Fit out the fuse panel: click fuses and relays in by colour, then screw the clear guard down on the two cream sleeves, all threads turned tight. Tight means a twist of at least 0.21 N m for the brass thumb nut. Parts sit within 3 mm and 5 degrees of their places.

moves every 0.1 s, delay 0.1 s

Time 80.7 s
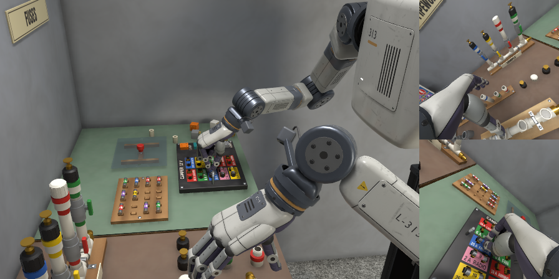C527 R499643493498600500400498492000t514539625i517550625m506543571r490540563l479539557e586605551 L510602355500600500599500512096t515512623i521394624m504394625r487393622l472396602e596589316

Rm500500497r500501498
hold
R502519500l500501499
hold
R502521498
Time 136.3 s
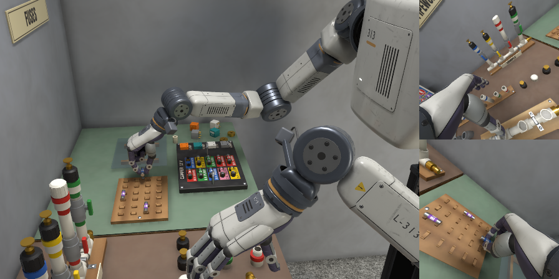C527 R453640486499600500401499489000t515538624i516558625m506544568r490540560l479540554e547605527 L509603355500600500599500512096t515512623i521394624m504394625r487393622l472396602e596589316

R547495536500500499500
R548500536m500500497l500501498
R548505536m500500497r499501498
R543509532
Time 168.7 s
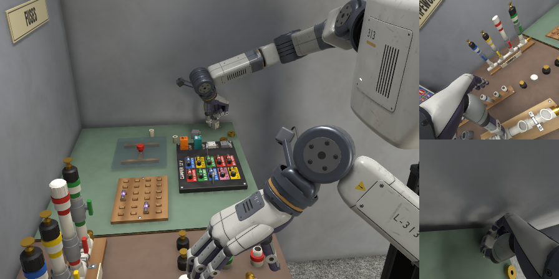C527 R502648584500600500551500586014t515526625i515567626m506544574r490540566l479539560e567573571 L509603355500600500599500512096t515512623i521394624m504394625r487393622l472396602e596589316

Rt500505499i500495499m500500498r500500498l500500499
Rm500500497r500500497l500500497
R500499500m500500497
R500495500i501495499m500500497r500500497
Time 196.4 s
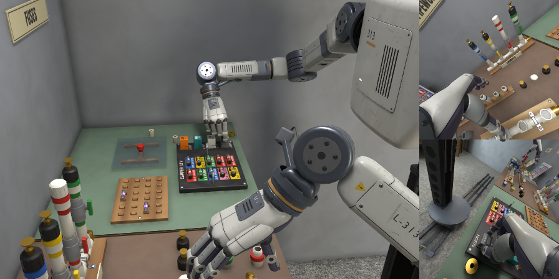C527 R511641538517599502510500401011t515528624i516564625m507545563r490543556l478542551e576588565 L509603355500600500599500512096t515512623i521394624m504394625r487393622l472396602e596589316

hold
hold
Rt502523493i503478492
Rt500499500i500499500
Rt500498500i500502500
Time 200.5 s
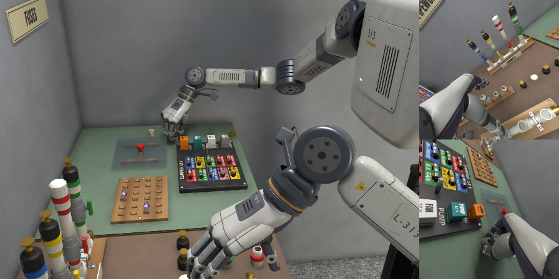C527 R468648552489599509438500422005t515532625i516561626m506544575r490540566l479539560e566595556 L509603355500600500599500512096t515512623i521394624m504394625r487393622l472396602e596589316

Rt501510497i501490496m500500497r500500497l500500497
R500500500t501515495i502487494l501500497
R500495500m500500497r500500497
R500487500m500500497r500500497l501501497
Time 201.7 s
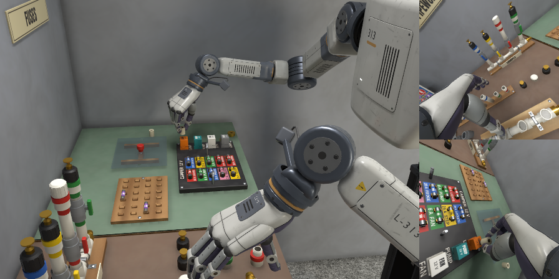C527 R478632532490599511428501431004t515533624i516560625m507544566r491541557l479540553e576593561 L509603355500600500599500512096t515512623i521394624m504394625r487393622l472396602e596589316

R527500439499513500500i502486495m500501498r499501499e515524481
R527500439500512500500e510525477
R527501440500512500500
R526501440499512500500m500500499r500502499l500501499
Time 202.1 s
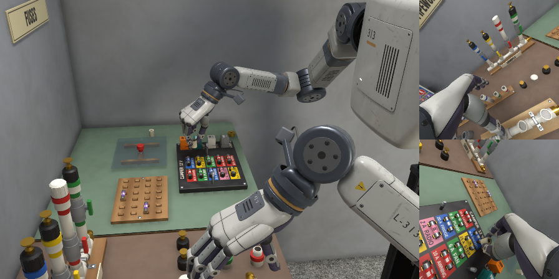C527 R488632510492599512417500444004t515533624i516560625m507545563r490542556l478541551e582601555 L509603355500600500599500512096t515512623i521394624m504394625r487393622l472396602e596589316

R526501441499513500500
R525501442500512500500
R521502451500510500500
R516504463500508500500
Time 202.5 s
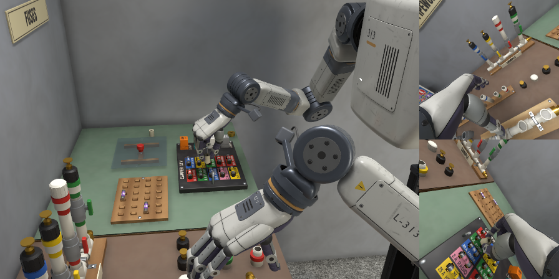C527 R498632487494599513409500458004t515533624i516560625m507545563r490543556l478542550e583612542 L509603355500600500599500512096t515512623i521394624m504394625r487393622l472396602e596589316

R509504481
R504503493
hold
R500501500
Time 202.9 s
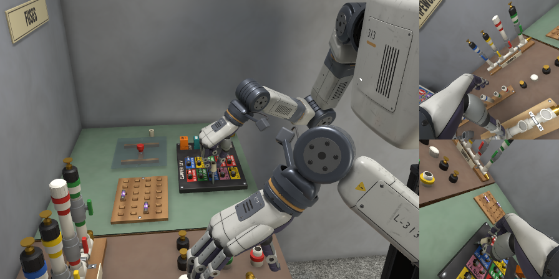C527 R502633480494599513407500463004t515533624i516560625m507545563r490543556l478542550e584617534 L509603355500600500599500512096t515512623i521394624m504394625r487393622l472396602e596589316

hold
hold
R500501500
R500503500
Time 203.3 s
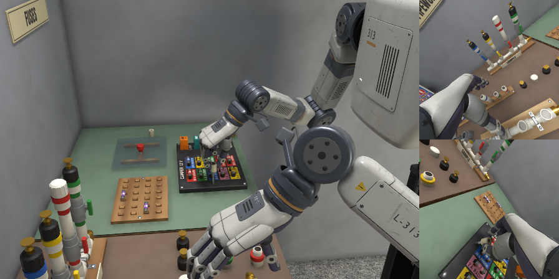C527 R502633480494599513407500463004t515533624i516560625m507545563r490543556l478542550e584617534 L509603355500600500599500512096t515512623i521394624m504394625r487393622l472396602e596589316

R500507500
R500512500
R500518500
R500521500
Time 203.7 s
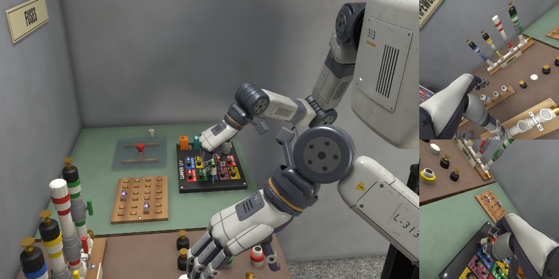C527 R501637480494599513407500463004t515533624i516560625m507545563r490543556l478542550e585617534 L509603355500600500599500512096t515512623i521394624m504394625r487393622l472396602e596589316

R500520500t503513496
R500515500
R500511500
R500507500
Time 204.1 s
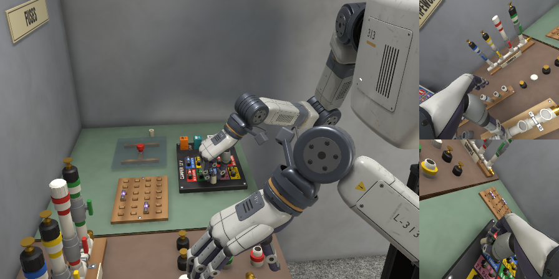C527 R501644480495599513407500463004t516533624i516560625m507545563r490543556l478542550e588617533 L509603355500600500599500512096t515512623i521394624m504394625r487393622l472396602e596589316

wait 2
Rt501510497i501490497
Rt500503499i500497499
Rt500499500i500501500
Rt500497500i499503500
Rt500495500i499505500
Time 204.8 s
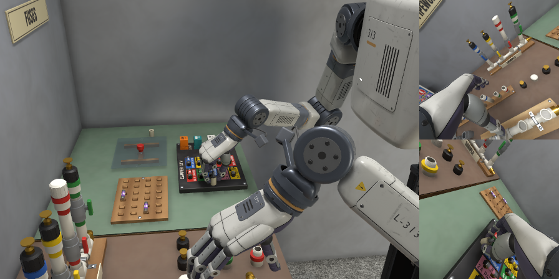C527 R501645480494599513407500463006t516532624i515561625m507545563r490543556l478542550e589617533 L509603355500600500599500512096t515512623i521394624m504394625r487393622l472396602e596589316

R500500500t500494500i500507500m500499505r500498504l500498504
Rt500496500i500505500m500499504l500499503
Ri500502500m500499508r500498507l501498506
R500497500m499500505r500500504l500499502
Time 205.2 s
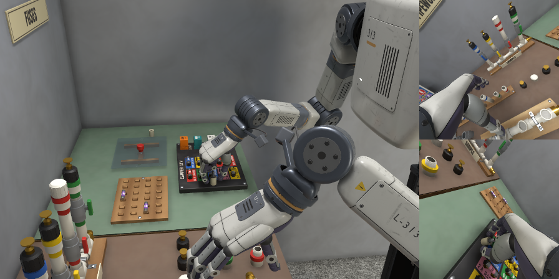C527 R502645480494599513407500463014t516526624i515568625m507544567r490541559l478541553e589617533 L509603355500600500599500512096t515512623i521394624m504394625r487393622l472396602e596589316

R500481500r500500503l500500502
R497467503i500501500m500500502r500500502l500500502
R486470520m500500502r500500502
R474486540m500500502r500500502
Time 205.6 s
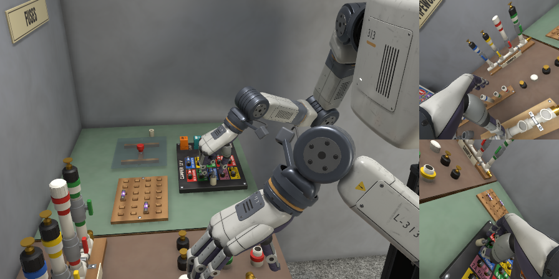C527 R501637481494599513407499463015t516526624i515568626m506543571r490541563l478540557e587617534 L509603355500600500599500512096t515512623i521394624m504394625r487393622l472396602e596589316

R465498555m500500502r500500502l500500502
R462500559m500500502
R461500560r500499501l501500501
R462500559500501500500e486483520
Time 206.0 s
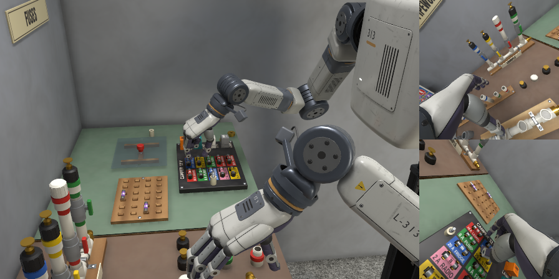C527 R488635501495599513407500462015t516526624i515569626m506543574r490541566l478540559e581611543 L509603355500600500599500512096t515512623i521394624m504394625r487393622l472396602e596589316

R462500559e484484516
R462499559e481484514
R461499560e479483513
R462500559
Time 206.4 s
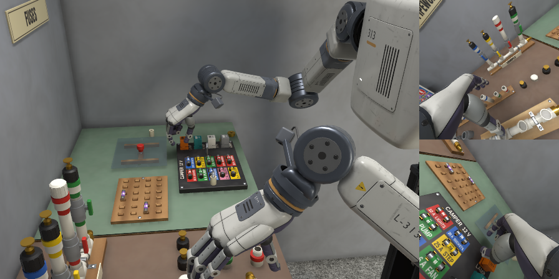C527 R473635523495599513407500463015t516526624i515569626m506543574r490540566l479540559e575604550 L509603355500600500599500512096t515512623i521394624m504394625r487393622l472396602e596589316

R462502558
R462504559
R462508558
R463511558
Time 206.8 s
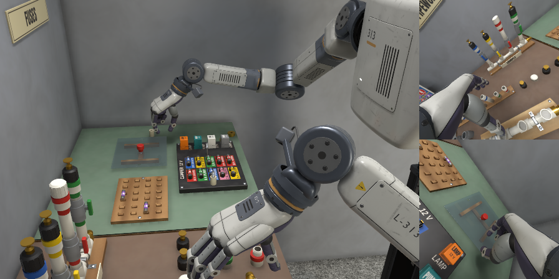C527 R458636545495599513407500463015t516526624i515569626m506543574r490540566l479540559e565598553 L509603355500600500599500512096t515512623i521394624m504394625r487393622l472396602e596589316

R469513549
R475513539
R486509521
R494505508
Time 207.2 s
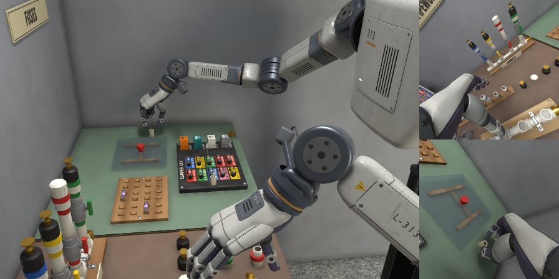C527 R447640563495599513407500463015t516526624i515569626m506543574r490540566l479540559e551592550 L509603355500600500599500512096t515512623i521394624m504394625r487393622l472396602e596589316

hold
hold
hold
hold
R500502500
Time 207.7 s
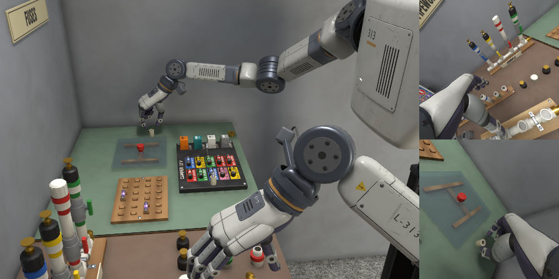C527 R446641564495599513407500463015t516526624i515569626m506543574r490540566l479540559e549591549 L509603355500600500599500512096t515512623i521394624m504394625r487393622l472396602e596589316

R500505500
R500510501
R499514501
R499515502
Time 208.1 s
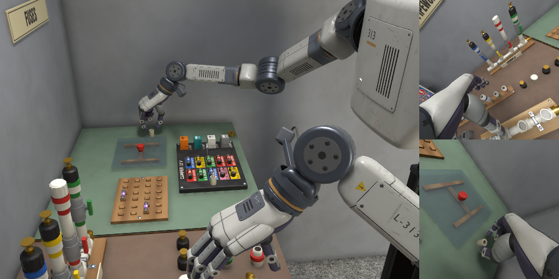C527 R446644564495599513407500463015t516526624i515569626m506543574r490540566l479540559e548591549 L509603355500600500599500512096t515512623i521394624m504394625r487393622l472396602e596589316

R499513502
R500508502
R500505501t499504500i500495500
hold
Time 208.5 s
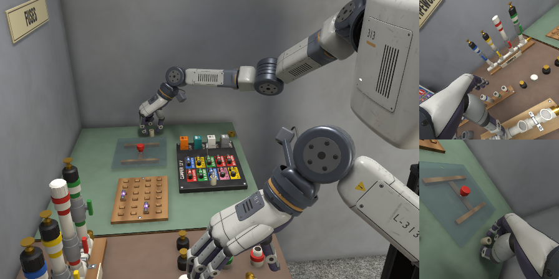C527 R446648565495599513407500463015t516526624i515569626m506543574r490540566l479540559e547591547 L509603355500600500599500512096t515512623i521394624m504394625r487393622l472396602e596589316

Ri500494500
Rt500503500i500494500
Rt500503500i500494500
Rt500503500i500494500
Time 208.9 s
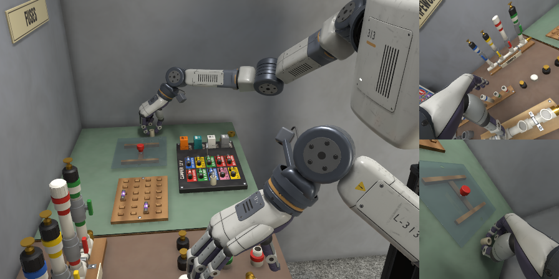C527 R446648565495599513407500463007t515530624i515562626m506543574r490540566l479540559e547592547 L509603355500600500599500512096t515512623i521394624m504394625r487393622l472396602e596589316

R500500500t500501500i500496499
Rt501507498i501492497m500500498r500500499l500500499
Rt501513496i502488495m500500497r500500497l500500497
Rt502515495i502488495m500500497
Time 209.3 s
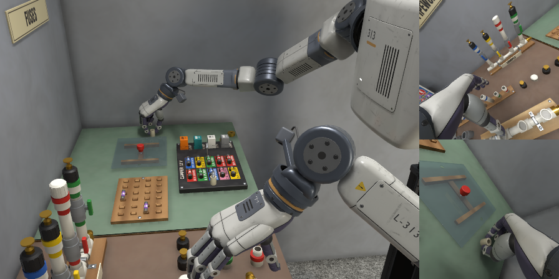C527 R446648565495599513407500463006t515530624i516558625m506543573r490540565l479540559e547592547 L509603355500600500599500512096t515512623i521394624m504394625r487393622l472396602e596589316

R500499500t502515496i502487496m500500497r500500497
R500494500m500500497r500500497l501501498
R501487499m500500497l501501498
R506478495i502486495m500500497r500500497l500501498
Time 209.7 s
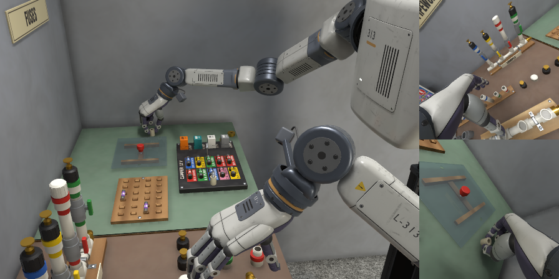C527 R446647565495599513407500463004t514532624i516559626m506544569r490540561l479540555e547591547 L509603355500600500599500512096t515512623i521394624m504394625r487393622l472396602e596589316

R513470489
R523463482m500500497r500501497l500500498
R531460475
R539466468499500499500m500500497r500501498l500501498
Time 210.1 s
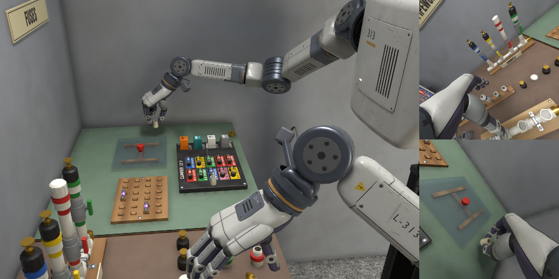C527 R451635560495599514407500463004t514532624i516558626m507544566r490541559l479541553e554592552 L509603355500600500599500512096t515512623i521394624m504394625r487393622l472396602e596589316

R544475464
R547486461i502487495m500501498r499501499e543507511
R549494460e543509507
R549500459e542510503
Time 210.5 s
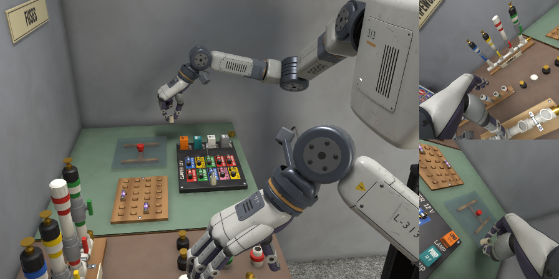C527 R468626547495599513407500463005t514532624i516558625m507545564r490541557l478542552e569593559 L509603355500600500599500512096t515512623i521394624m504394625r487393622l472396602e596589316

R550502459t503514495m500500499r500501499l500500499e540509501
R548507460e539511497
R546512463
R538516468
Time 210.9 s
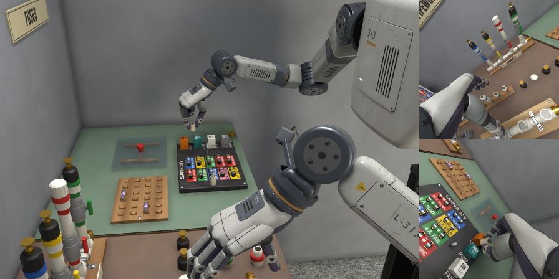C527 R486628531495599513407500463005t515532624i516558625m507545563r490542556l478542551e585597560 L509603355500600500599500512096t515512623i521394624m504394625r487393622l472396602e596589316

R530516475
R516511487
R507505495
hold
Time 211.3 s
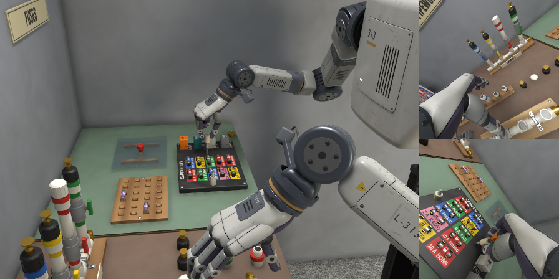C527 R497633523495599513407500463005t515532624i516558625m507545563r490542556l478542551e595601557 L509603355500600500599500512096t515512623i521394624m504394625r487393622l472396602e596589316

hold
R499502500
R498504500
R498507500
R499510500
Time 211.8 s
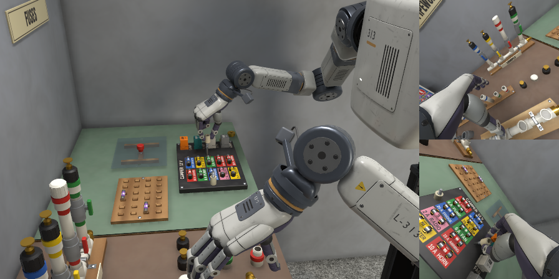C527 R496633523495599513407500463005t515532624i516558625m507545563r490542556l478542551e595601557 L509603355500600500599500512096t515512623i521394624m504394625r487393622l472396602e596589316

R500515500
R500520500
R500520500
R500518500
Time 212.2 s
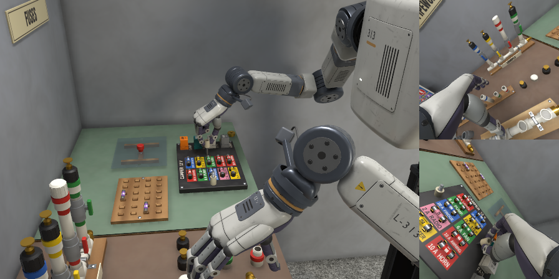C527 R496638523496599513407501463005t515532624i516558625m507545563r490542556l478542551e596602555 L509603355500600500599500512096t515512623i521394624m504394625r487393622l472396602e596589316

R500513500
R500509500
hold
R500502500
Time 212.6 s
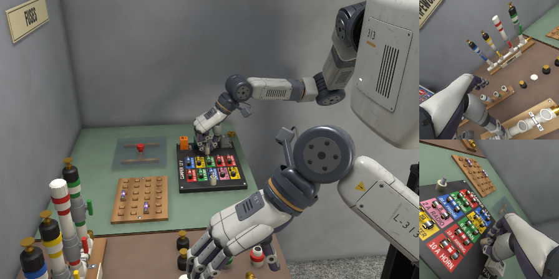C527 R496644523496599513407501463005t515532624i516558625m507545563r490542556l478542551e597603554 L509603355500600500599500512096t515512623i521394624m504394625r487393622l472396602e596589316

hold
hold
Rt502507498i501494498
Rt500501500i500500501
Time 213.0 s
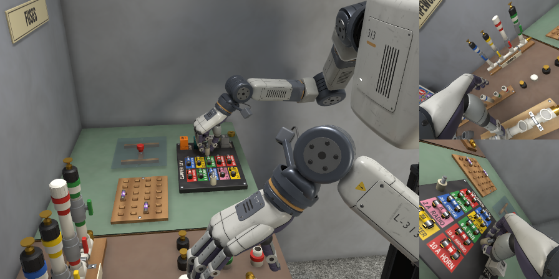C527 R496644523495599513407500463005t515532624i516558625m507545563r490542556l478542551e597604554 L509603355500600500599500512096t515512623i521394624m504394625r487393622l472396602e596589316

Rt500498500i500502500
Rt500496500i500504500
Rt500494500i499508499m500500502r500499502l500499501
Rm500497504r500497503l501497503
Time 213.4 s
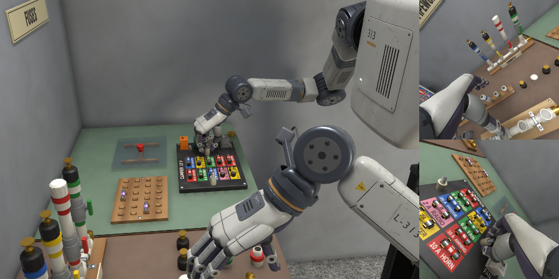C527 R496645523495599513407500463008t515529624i516561626m507545563r490542556l478542551e597604554 L509603355500600500599500512096t515512623i521394624m504394625r487393622l472396602e596589316

Rt500499501m500499507r500498506l500499504
Rt500501500i500501500m500500504r500499504l500499503
R500490500m500500503r500500503l500501504
R500472500m500500502r500500502l501499504
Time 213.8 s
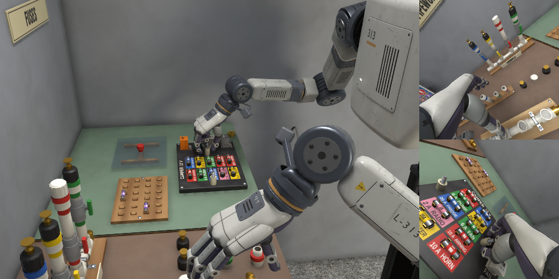C527 R496645523496599513407500463015t515526624i515568625m507543568r490540561l478540555e597604554 L509603355500600500599500512096t515512623i521394624m504394625r487393622l472396602e596589316

R499453500t500494500i500506500r500500502l501499504
R498443500m500500502r500500502
R487447502m499500502r500500502
R467459504498500499500m499501504r500500502e457490506
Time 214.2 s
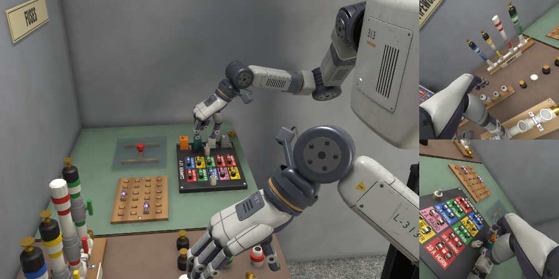C527 R496630523495599513407500463020t515522624i515572625m507543570r490540564l479539559e594600558 L509603355500600500599500512096t515512623i521394624m504394625r487393622l472396602e596589316

R448475507496500498500e445494498
R436489508495500498500e440497490
R433497509496500499500m500500501e441497485
R433500508496500499500e442497480
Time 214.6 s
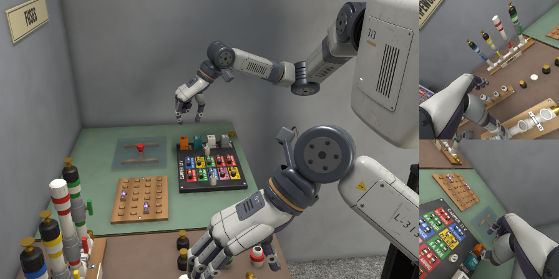C527 R479619525497600509407501463023t515521624i515574625m506544574r490540565l479539559e575597558 L509603355500600500599500512096t515512623i521394624m504394625r487393622l472396602e596589316

R433500508495500499500
R433502508495499499500
R440514507496499500500
R455533505497500500500
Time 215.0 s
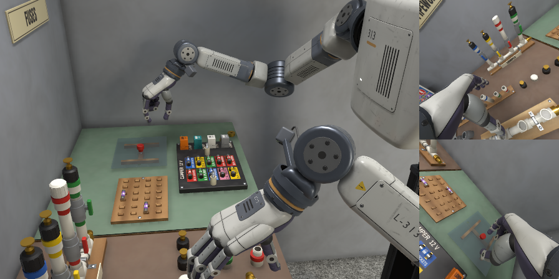C527 R454618528500600503407501463023t515520624i515574625m506543574r490540566l479539559e553594550 L509603355500600500599500512096t515512623i521394624m504394625r487393622l472396602e596589316

R474547503
R489548501
R497537500
R501521499
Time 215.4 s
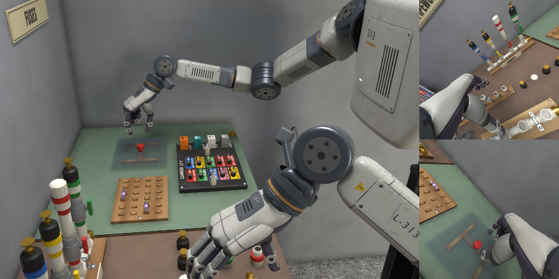C527 R441632529500600500407500463023t515520624i515574625m506543574r490540566l479539559e544594541 L509603355500600500599500512096t515512623i521394624m504394625r487393622l472396602e596589316

R500507500
hold
hold
R500502501
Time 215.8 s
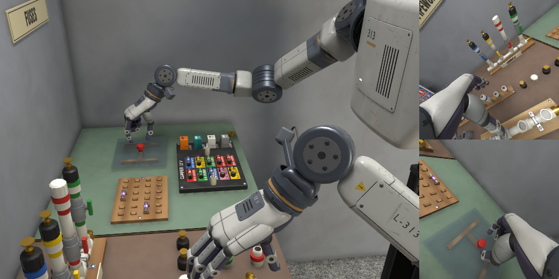C527 R441637529500600500407500463023t515520624i515574625m506543574r490540566l479539559e544595540 L509603355500600500599500512096t515512623i521394624m504394625r487393622l472396602e596589316

R500505501
R500510501
R500514500
R500515500
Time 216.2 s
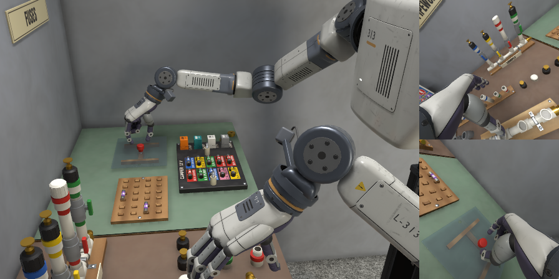C527 R441640529500600500407500463023t515520624i515574625m506543574r490540566l479539559e544595540 L509603355500600500599500512096t515512623i521394624m504394625r487393622l472396602e596589316

R500512500
R500508500
R500505500t500505500i500495500
hold
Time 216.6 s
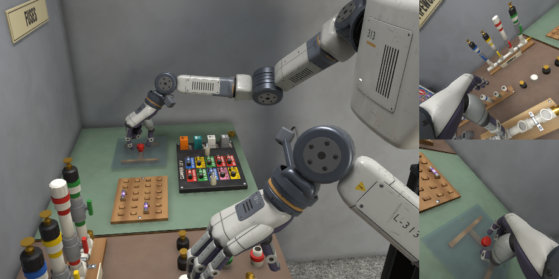C527 R441644529500600500407500463023t515520624i515574625m506543574r490540566l479539559e544596539 L509603355500600500599500512096t515512623i521394624m504394625r487393622l472396602e596589316

Ri500495500
Rt500504500i500495500
Ri500495500
Rt500503500i500495500
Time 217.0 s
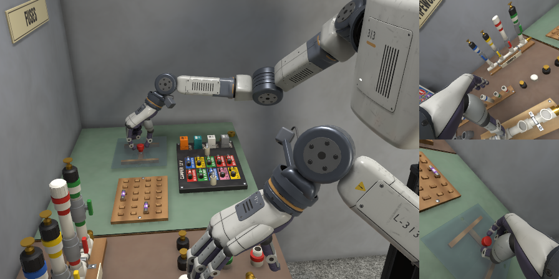C527 R441644529500600500407500463014t515526624i515568625m506543574r490540566l479539559e544597538 L509603355500600500599500512096t515512623i521394624m504394625r487393622l472396602e596589316

Rt500504500i500495500
Rt500504500i500495500
Rt500499500i500498500
Rt501509497i501489496m500500499r500501499l500500499
Rt502520493i503479492m500500497r500500497l500500497
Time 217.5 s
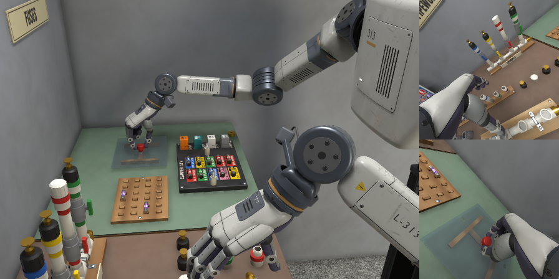C527 R441644529500600500407500463010t515528625i515564626m506543574r490540566l479539559e544597538 L509603355500600500599500512096t515512623i521394624m504394625r487393622l472396602e596589316

Rt503529489i505473488l501500497
R500499500i505475489m500500497r500500497l501501497
R500494500i505474489m500500497r500500497l501501497
R502487499m500500497
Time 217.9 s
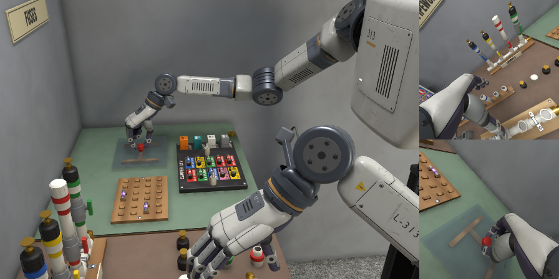C527 R441644529500600500407500463008t515530624i515562625m506544572r490540562l479539556e544597538 L509603355500600500599500512096t515512623i521394624m504394625r487393622l472396602e596589316

R510477495m500500497r500500497l500500498
R522470489m500500497r500501497l500500498
R537466482
R548468477m500500497r500501498l500501498
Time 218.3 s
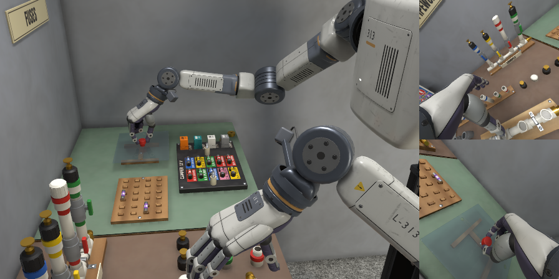C527 R445637528500600500407500463008t515530624i515562625m506544568r490540559l479540553e548597542 L509603355500600500599500512096t515512623i521394624m504394625r487393622l472396602e596589316

R556477473
R560487471m500500497r499501499
R563495470
R563499470m500501498r499501499l500501499e547510508
